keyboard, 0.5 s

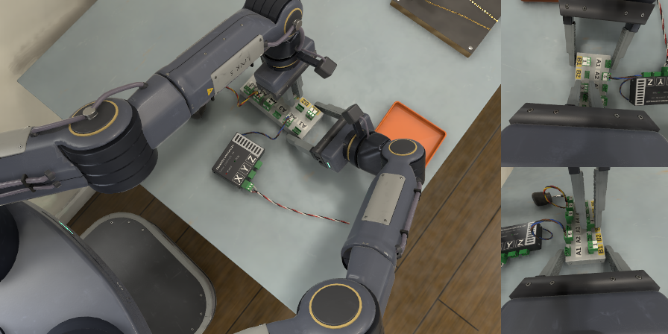R 115 844 289, -61 60 53, 65 0 76, 78. L 86 812 335, 22 96 -19, -65 0 -76, 14. Camera 863, 0 97 23, 100 0 0

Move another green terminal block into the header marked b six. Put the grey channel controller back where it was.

R> a1 r1 w1 x1 L> a2 r2 z11
